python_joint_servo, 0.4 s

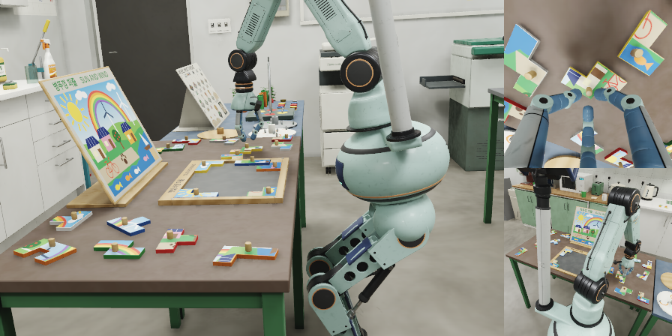R joints 18 14 127 7 29 -28, 335 -118 49, 1 0 -100, 100 7 1, 23, tips 0 -19 147, 17 9 147, -17 10 147. Torso joints 195. Base. Camera 142 1630 402, 10 -96 -26, -99 -9 -6
arm.servo_j([0.318, 0.252, 2.212, 0.121, 0.500, -0.492])
arm.gripper.move(0.023)
arm.move_thumb(0.000, -0.019, 0.147)
arm.move_index(0.017, 0.009, 0.147)
arm.move_middle(-0.017, 0.010, 0.147)
torso.move(0.195)
base.move(0.000, 0.000, 0.000)

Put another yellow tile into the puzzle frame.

arm.servo_j([0.314, 0.262, 2.215, 0.123, 0.487, -0.492])
arm.move_thumb(0.000, -0.019, 0.146)
arm.move_index(0.018, 0.010, 0.146)
arm.move_middle(-0.018, 0.010, 0.146)
